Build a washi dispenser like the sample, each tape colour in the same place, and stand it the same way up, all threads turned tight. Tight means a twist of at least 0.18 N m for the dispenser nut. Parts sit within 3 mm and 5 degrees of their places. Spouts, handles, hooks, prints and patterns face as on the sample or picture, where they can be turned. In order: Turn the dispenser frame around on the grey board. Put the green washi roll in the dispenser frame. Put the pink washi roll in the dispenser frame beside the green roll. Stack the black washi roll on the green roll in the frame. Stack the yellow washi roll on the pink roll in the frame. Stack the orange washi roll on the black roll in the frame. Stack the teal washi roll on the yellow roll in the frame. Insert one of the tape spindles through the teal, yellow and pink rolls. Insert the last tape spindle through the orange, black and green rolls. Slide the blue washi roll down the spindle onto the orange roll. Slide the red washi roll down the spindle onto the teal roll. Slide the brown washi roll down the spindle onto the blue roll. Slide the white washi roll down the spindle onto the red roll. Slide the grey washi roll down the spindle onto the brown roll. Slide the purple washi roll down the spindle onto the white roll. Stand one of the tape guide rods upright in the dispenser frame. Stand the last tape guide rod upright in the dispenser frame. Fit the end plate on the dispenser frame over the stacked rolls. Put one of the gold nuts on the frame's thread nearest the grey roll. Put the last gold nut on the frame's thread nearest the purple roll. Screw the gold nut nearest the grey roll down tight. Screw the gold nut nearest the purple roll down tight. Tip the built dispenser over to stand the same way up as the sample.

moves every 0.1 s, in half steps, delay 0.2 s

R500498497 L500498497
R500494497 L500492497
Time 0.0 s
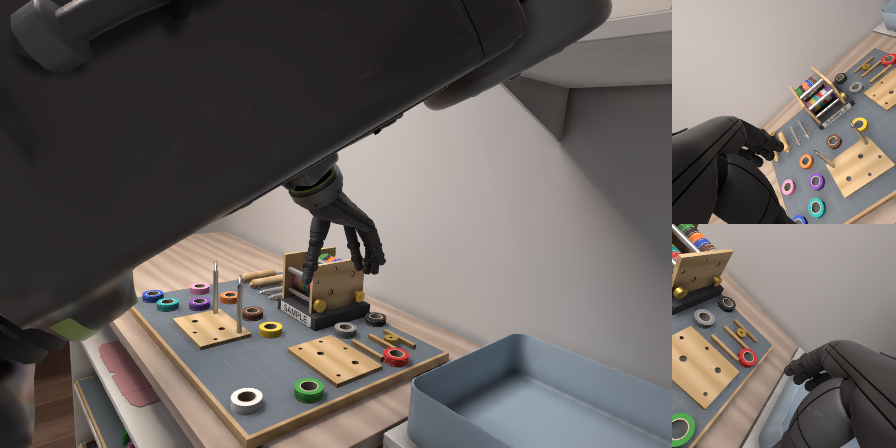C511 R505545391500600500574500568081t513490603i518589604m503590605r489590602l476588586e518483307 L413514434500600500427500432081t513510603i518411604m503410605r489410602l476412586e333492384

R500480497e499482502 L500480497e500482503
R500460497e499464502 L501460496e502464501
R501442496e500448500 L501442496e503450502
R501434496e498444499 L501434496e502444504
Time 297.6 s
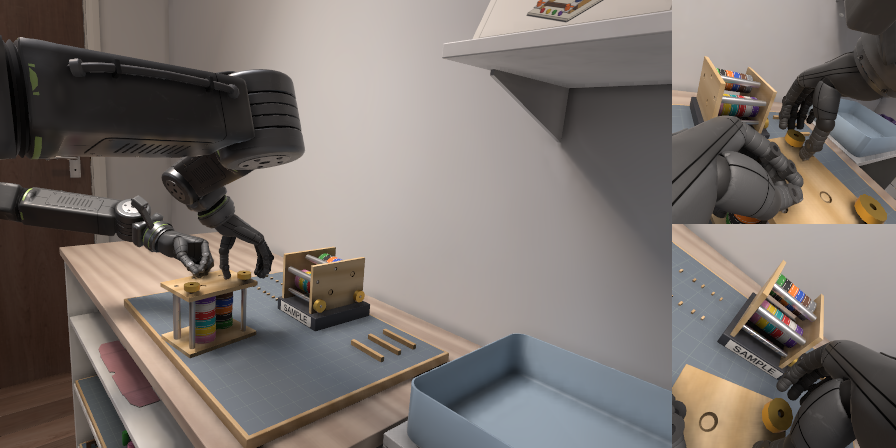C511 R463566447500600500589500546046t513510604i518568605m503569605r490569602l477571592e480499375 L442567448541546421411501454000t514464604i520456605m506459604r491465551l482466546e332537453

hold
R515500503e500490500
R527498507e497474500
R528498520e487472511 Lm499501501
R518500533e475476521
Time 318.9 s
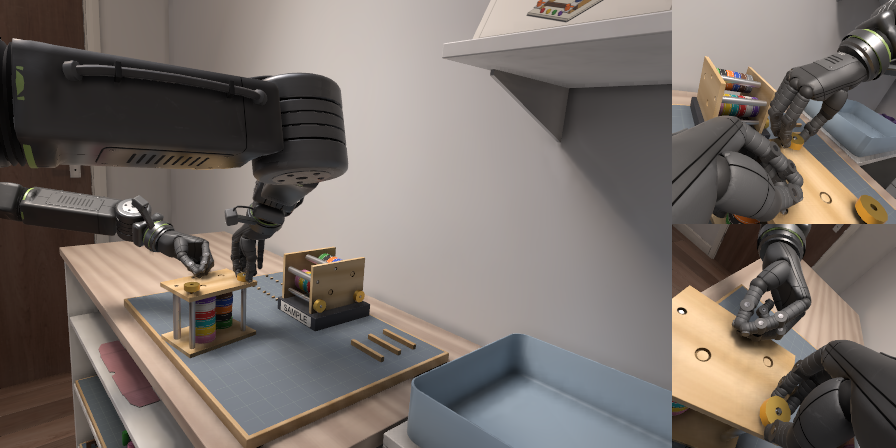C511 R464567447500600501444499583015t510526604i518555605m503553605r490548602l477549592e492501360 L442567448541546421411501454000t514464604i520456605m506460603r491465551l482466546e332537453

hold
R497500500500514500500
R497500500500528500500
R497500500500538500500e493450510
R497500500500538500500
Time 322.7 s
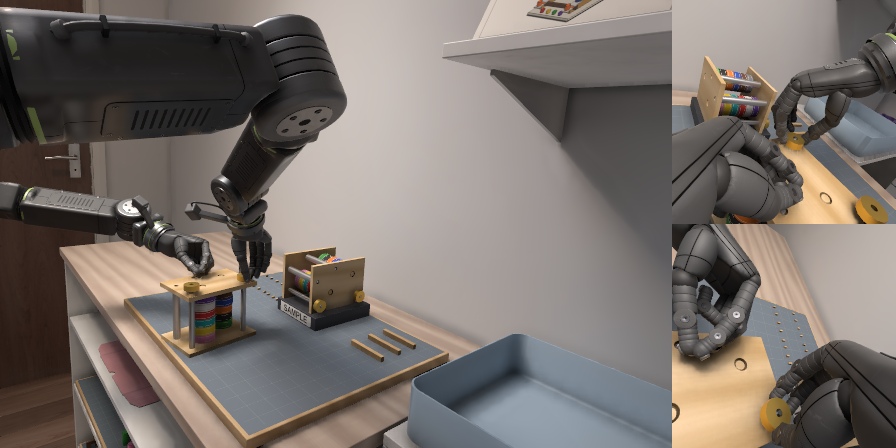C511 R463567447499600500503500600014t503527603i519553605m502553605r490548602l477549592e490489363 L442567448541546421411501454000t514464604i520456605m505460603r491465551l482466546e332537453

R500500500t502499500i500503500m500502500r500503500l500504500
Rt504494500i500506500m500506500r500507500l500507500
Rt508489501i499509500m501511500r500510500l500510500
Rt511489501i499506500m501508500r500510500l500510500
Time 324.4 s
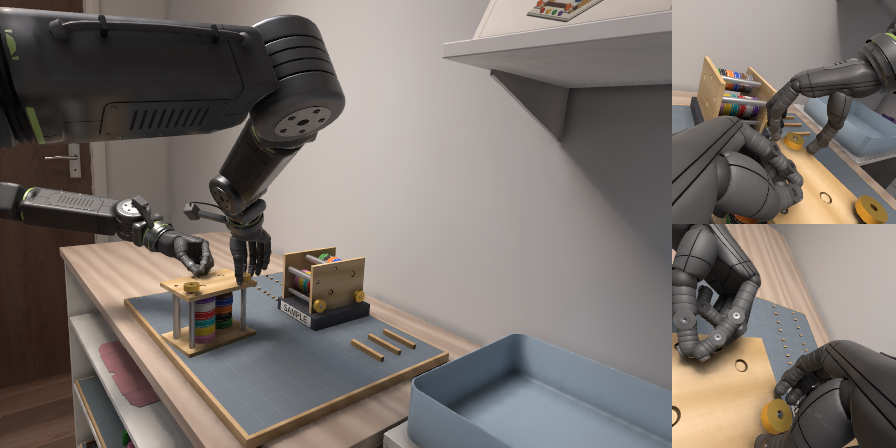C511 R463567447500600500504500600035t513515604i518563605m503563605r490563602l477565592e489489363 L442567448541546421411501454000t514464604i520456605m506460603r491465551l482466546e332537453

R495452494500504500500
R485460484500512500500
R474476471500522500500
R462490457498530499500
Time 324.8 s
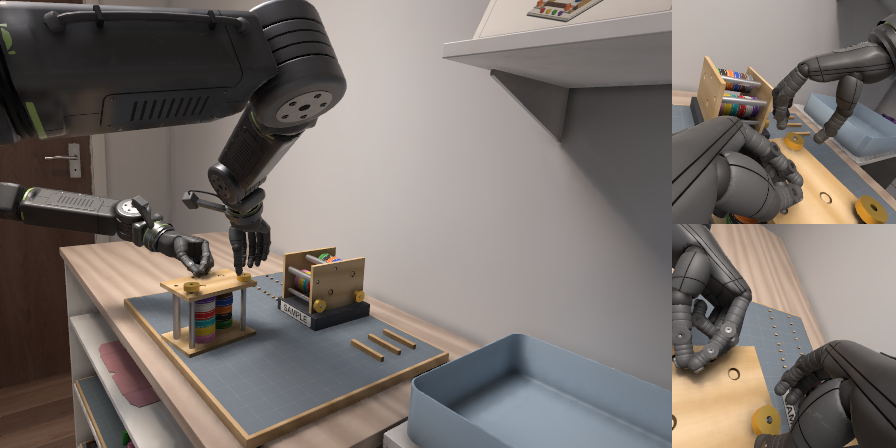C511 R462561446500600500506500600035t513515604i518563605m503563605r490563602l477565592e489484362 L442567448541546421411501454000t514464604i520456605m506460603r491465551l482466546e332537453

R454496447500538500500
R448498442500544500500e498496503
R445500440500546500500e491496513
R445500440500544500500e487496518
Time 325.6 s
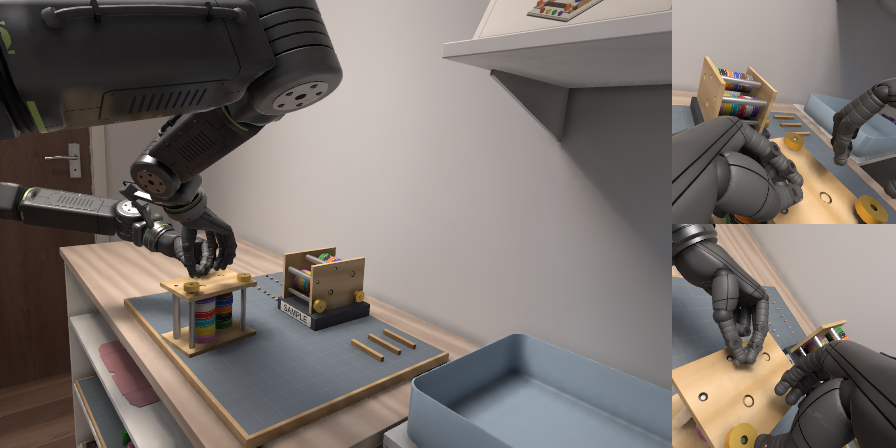C511 R447559430500600501546499589035t513515604i518563605m503563605r490563602l477565592e488483363 L442567448541546421411501454000t514464604i520456605m506460603r491465551l482466546e332537453

hold
R497502498 Lt500496499
hold
hold
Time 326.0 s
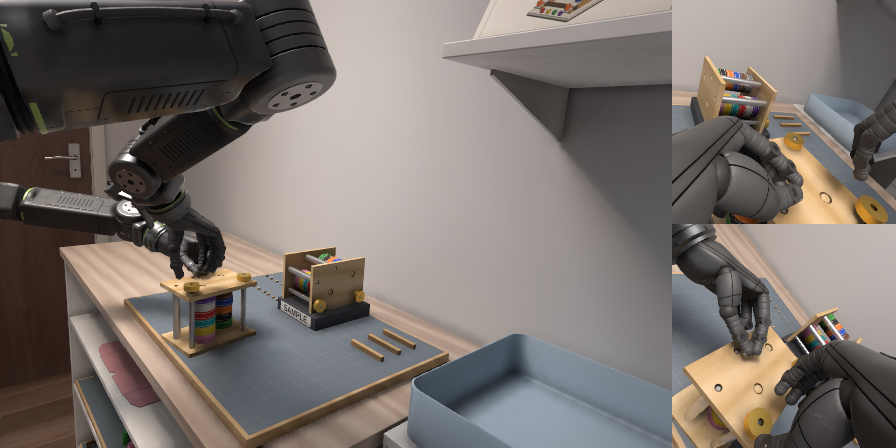C511 R445559428500600501551499586035t513515604i518563605m503563605r490563602l477565592e487483365 L442567448541546421411501454000t514464604i520456605m506460603r491465551l482466546e332537453

hold
R500504500
R500508500
R500516500
R500522500497502500500
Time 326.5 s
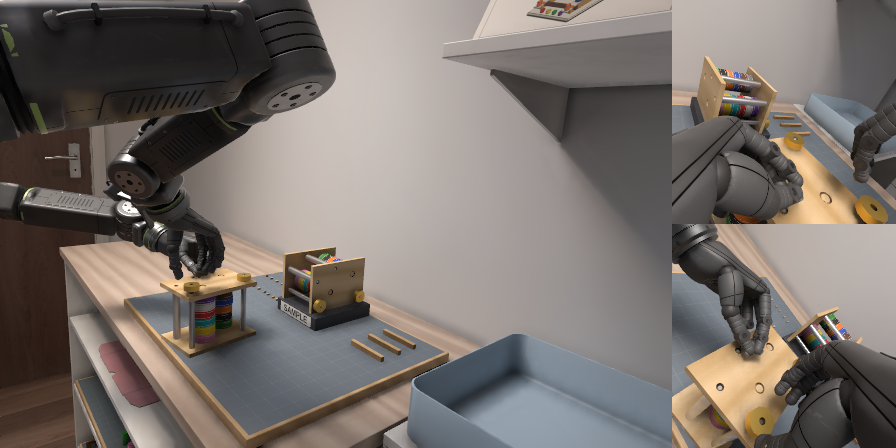C511 R445560427500600500551500586035t513515604i518563605m503563605r490563602l477565592e487483365 L442567448541546421411501454000t514464604i520456605m506460603r491465551l482466546e332537453

R500528500
R500530500
R499524502
R499518502
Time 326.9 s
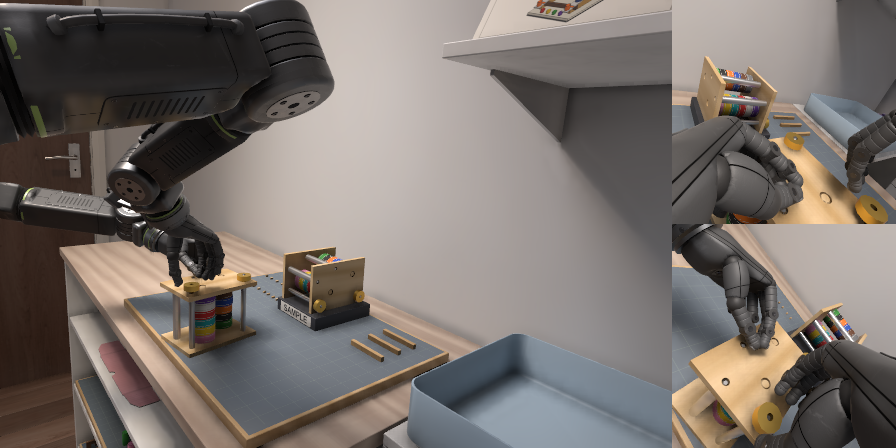C511 R445564427500600499551501586035t513515604i518563605m503563605r490563602l477565592e486486366 L442567448541546421411501454000t514464604i520456605m506460603r491465551l482466546e332537453

hold
hold
hold
hold
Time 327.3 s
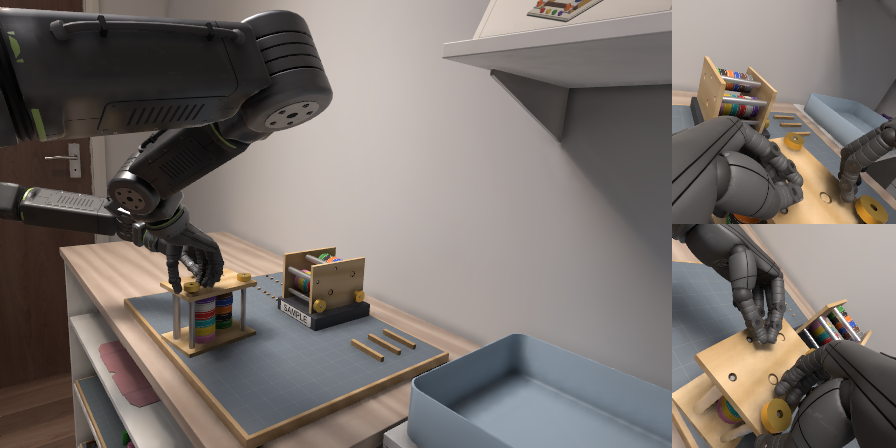C511 R444566428500600499552501586035t513515604i518563605m503563605r490563602l477565592e486487367 L442567448541546421411501454000t514464604i520456605m506460603r491465551l482466546e332537453

R503502500500502500500t500497500i500503500m500503500r500503500l500503500
R503500500503506500500t500495500i500505500m500505500r500506500l500505500
R503500500503518500500i500505500m500505500r500505500
R502500501503528500500e484502518
R500500503500532500500
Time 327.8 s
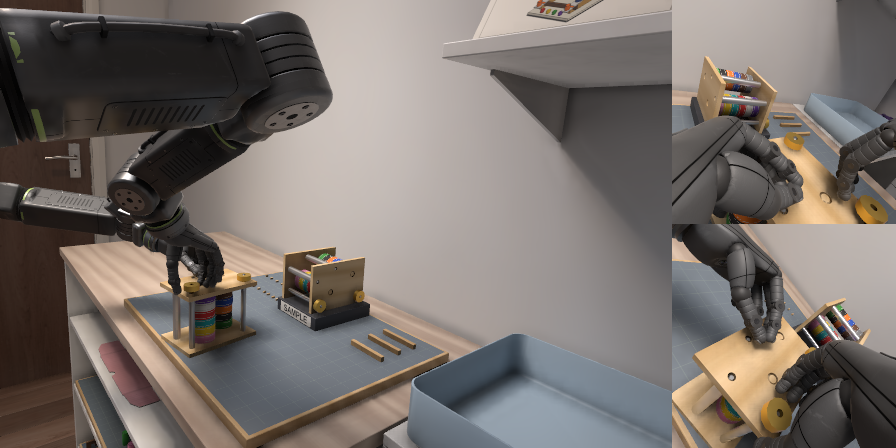C511 R445566427500600500554500584043t512511604i518567605m503568605r489568602l477570592e486488367 L442567448541546421411501454000t514464604i520456605m506460603r491465551l482466546e332537453

R499500502500528500500e480488520
hold
R500500500500510500500
hold
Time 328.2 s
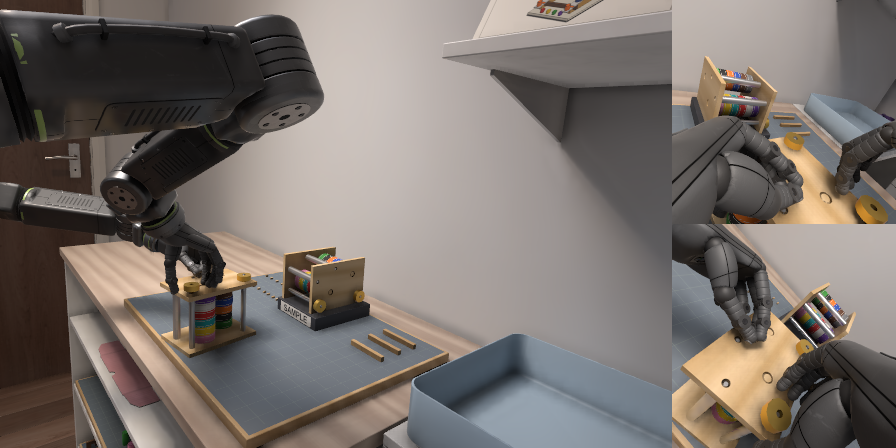C511 R445566428500600501566500575045t512510604i518569605m503569605r489569602l477570592e483487370 L442567448541546421411501454000t514464604i520456605m506460603r491465551l482466546e332537453

hold
hold
R514500508
R524500518498500499500
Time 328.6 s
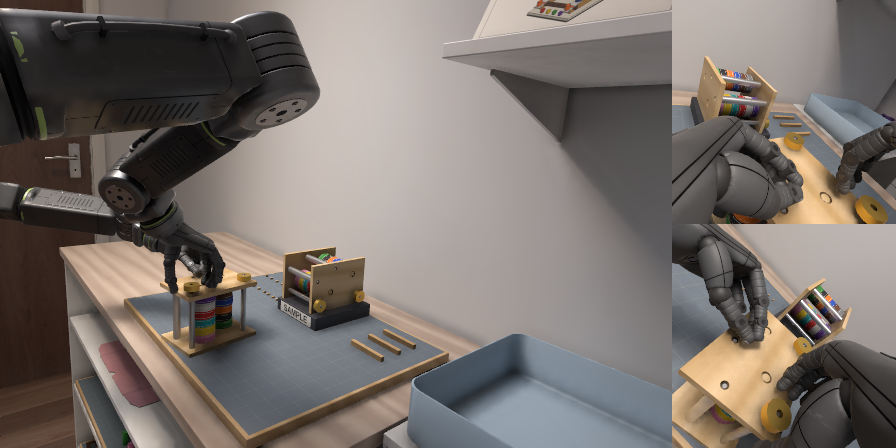C511 R445566428500600500568500573045t512510604i518569605m503569605r489569602l477570592e483487371 L442567448541546421411501454000t514464604i520456605m506460603r491465551l482466546e332537453

R520500530
R507500537
R502500541
R506500539
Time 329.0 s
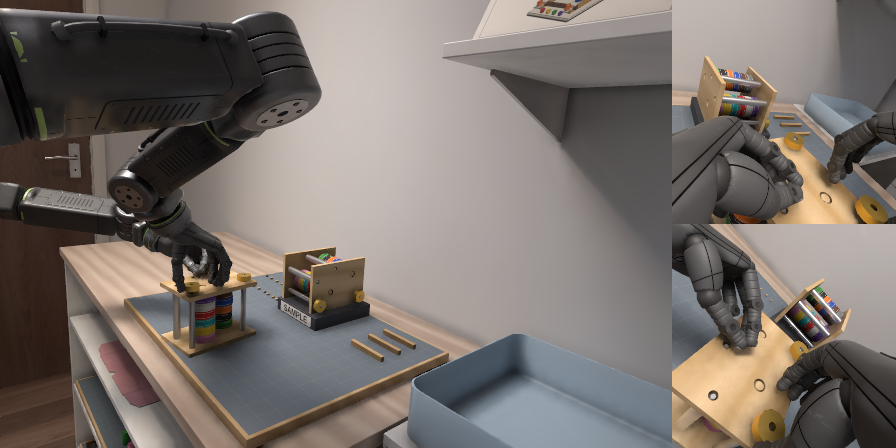C511 R447566431500600500568500573049t512506604i518569605m503569605r489569602l477570592e483487371 L442567448541546421411501454000t514464604i520456605m506460603r491465551l482466546e332537453

R518500533t501506500
R528500523t500509500e501498498
R535500510t499510500
R536500499t497510500
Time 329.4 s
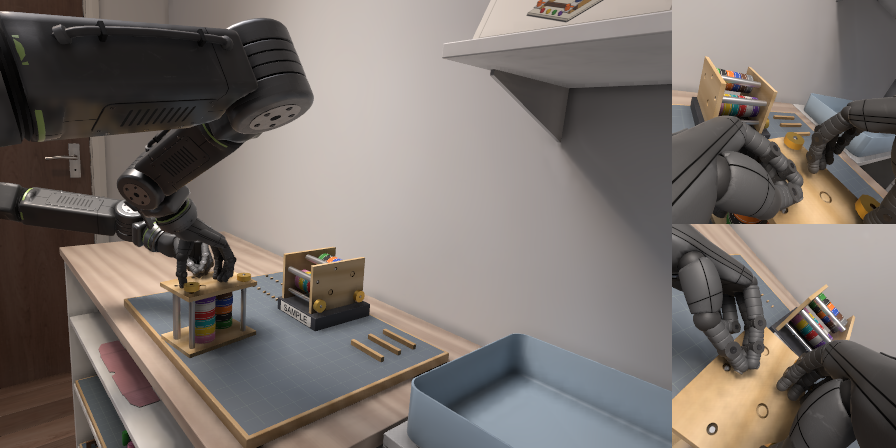C511 R448566436500600499568500573051t515505604i518569605m503569605r489569602l477570592e481488372 L441567448541546421411501454000t514464604i520456605m506459604r491465551l482466546e332537453

R531502485
R523502475t495503500
R511500468t499497500
R501500468t499495500
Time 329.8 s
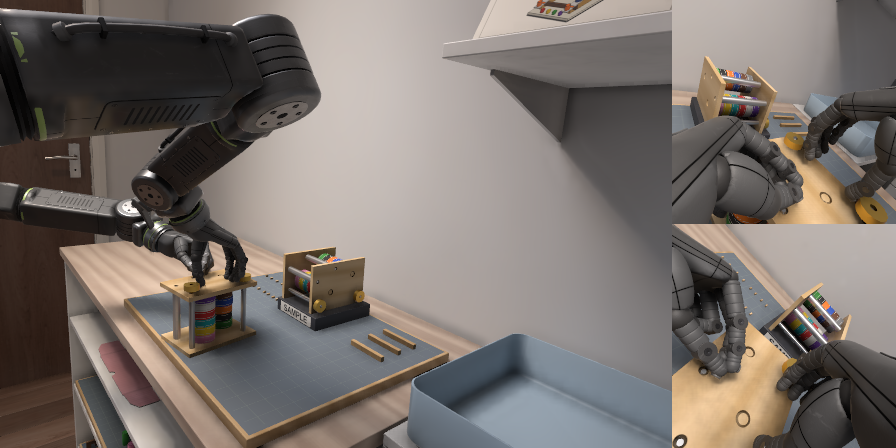C511 R453566435500600500568500573040t513516604i518569605m503569605r489569602l477570592e484487369 L442567448541546421411501454000t514464604i520456605m505460603r491465551l482466546e332537453

R487500473t500495500
R476502478t500493500
R468502489t501491500
R463502500t503490500e483500520
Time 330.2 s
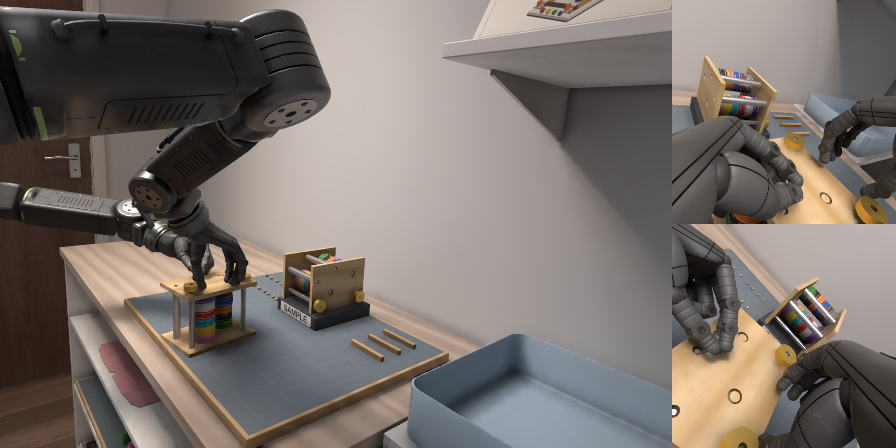C511 R453566431501600500568499573040t510516604i518569605m503569605r489569602l477570592e486487367 L442567448541546421411501454000t514464604i520456605m505460603r491465551l482466546e332537453

R467502515t505491501e477498525
R474500526t508493501
R488500533t509498501
R500500534t508503500
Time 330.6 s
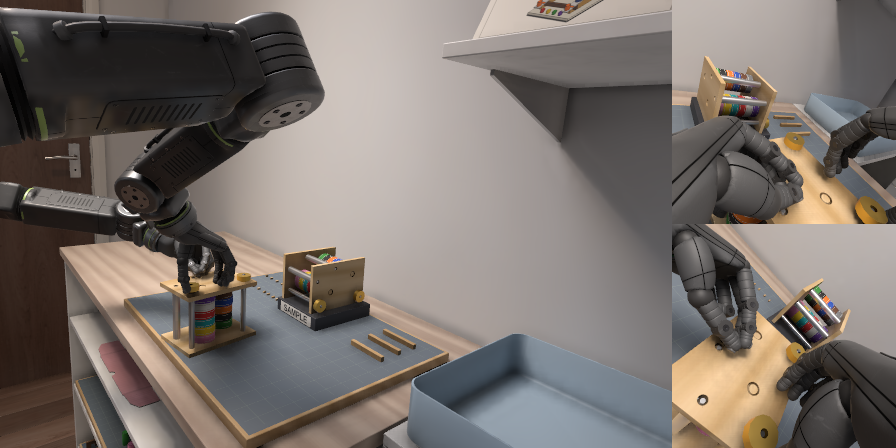C511 R448566431501600500568500574053t509503604i518569605m503569605r489569602l477570592e483487371 L442567448541546421411501454000t514464604i520456605m505460603r491465551l482466546e332537453

R515502531t506507500
R525500523t502507500
R532500511t499507500
R533500499t498505500
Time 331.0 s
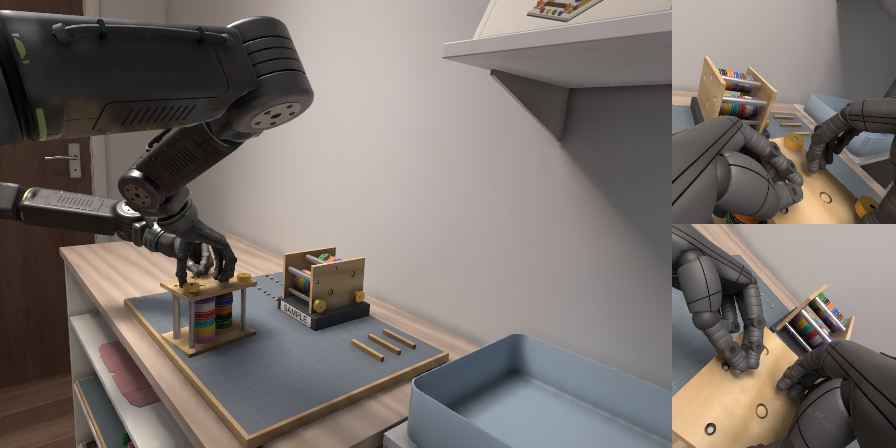C511 R449566436501600500568500573050t518506604i518569605m503569605r489569602l477570592e481488372 L442567448541546421411501454000t514464604i520456605m506460603r491465551l482466546e332537453

R529502484t496504500
R523502475t493504500
R511502468t492501500
R499502467t493498500
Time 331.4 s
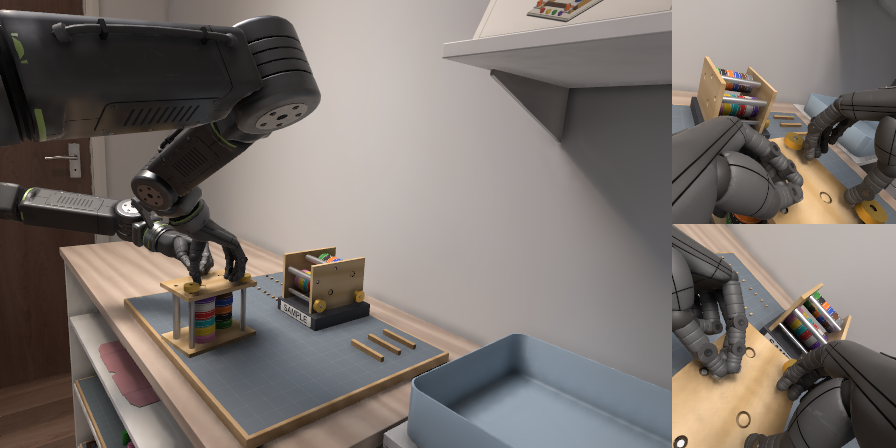C511 R453566435501600500568500573042t517514604i518569605m503569605r489569602l477570592e484488369 L442567448541546421411501454000t514464604i520456605m506460603r491465551l482466546e332537453

R487502471t494495500e505494494
R476502478t496493501e499494502
R468502489t499491501e488496513
R464502501t501491501
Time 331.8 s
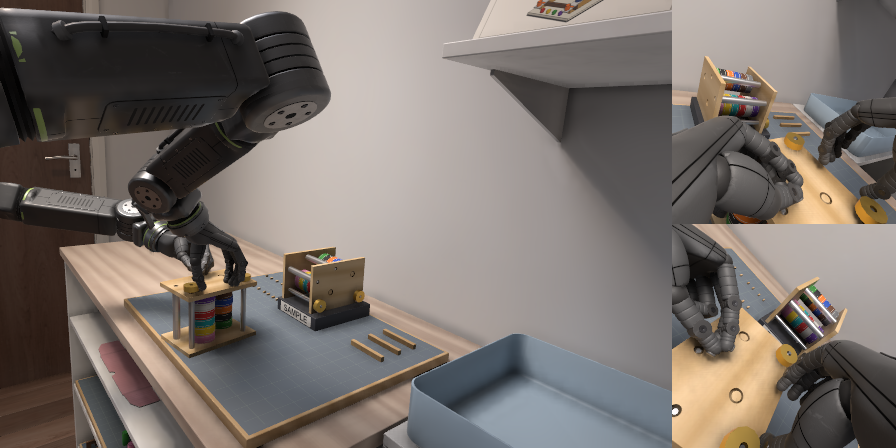C511 R453566431501600500568500573040t509516604i518569605m503569605r489569602l477570592e486487368 L442567448541546421411501454000t514464604i520456605m505460603r491465551l482466546e332537453

R468500514t504492500
R474500526t507494500
R488500533t509498500
R501500536t510502501
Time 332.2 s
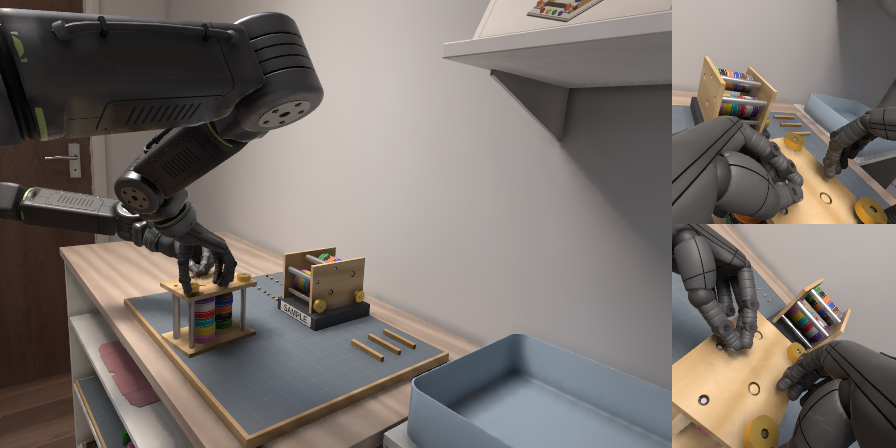C511 R448566431501600500568500573052t506504604i518569605m503569605r489569602l477570592e483487371 L442567448541546421411501454000t514464604i520456605m505460603r491465551l482466546e332537453

R514500532t508506501
R527500524t505509501
R531500512t501511500
R534502500t498509500
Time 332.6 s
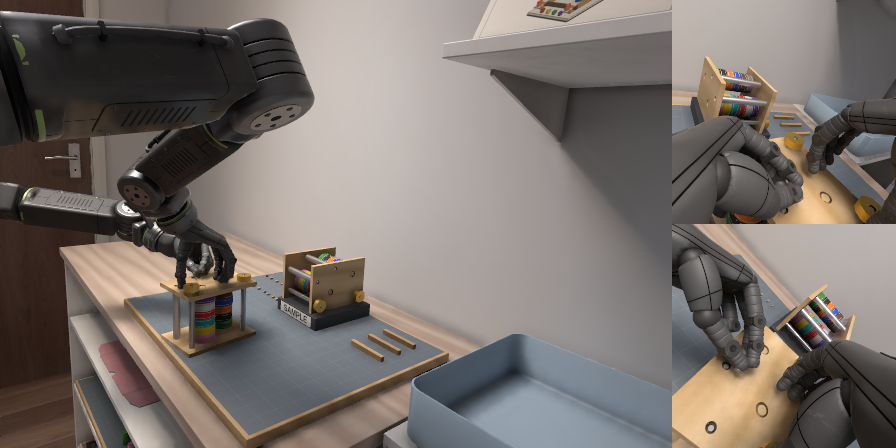C511 R449566436501600500568500573052t517504605i518569605m503569605r489569602l477570592e482488372 L441567448541546421411501454000t514464604i520456605m506459603r491465551l482466546e332537453

R529502487t496506500e517492480
R523502475t494504500
R511500468t495501500
R499500467t495499499
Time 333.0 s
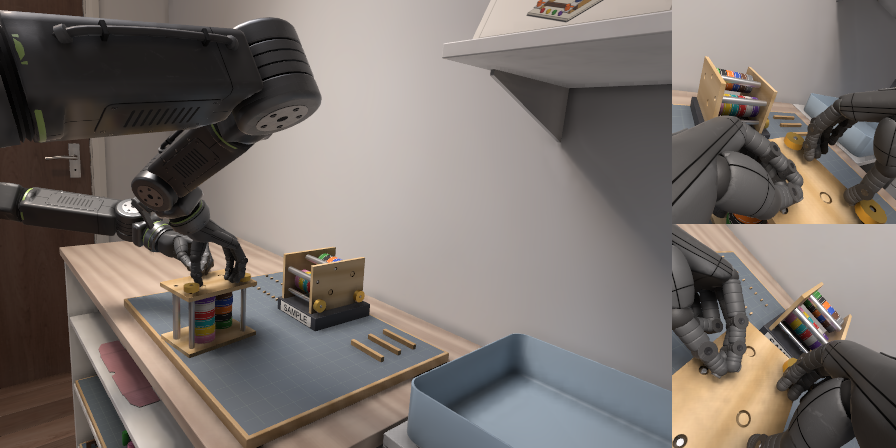C511 R453566435500600500568500573041t516515605i518569605m503569605r489569602l477570592e484488369 L442567448541546421411501454000t514464604i520456605m505460603r491465551l482466546e332537453

R486500472t496496500
R476502478t498494500
R470502490t499492500
R464502501t501490500
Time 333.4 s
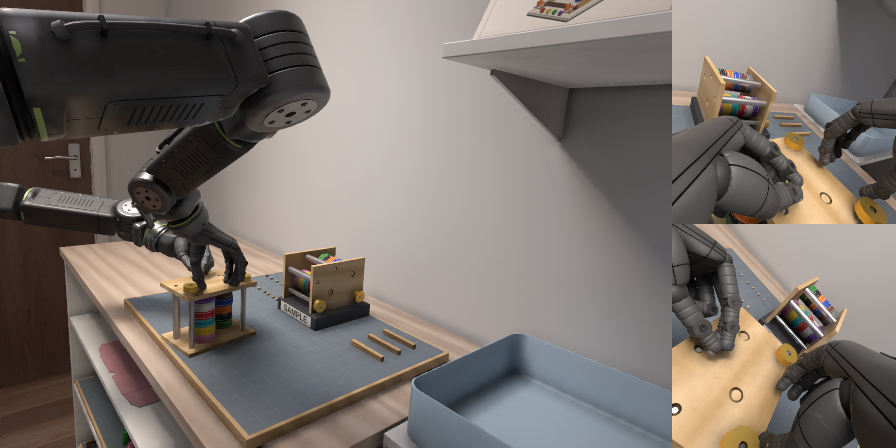C511 R453566431501600500568500573038t510517604i518569605m503569605r489569602l477570592e485487368 L442567448541546421411501454000t514464604i520456605m505460603r491465551l482466546e332537453

R468502516t503491501
R474500526t507492501
R488500533t510497501e479500522
R499500536t510502501
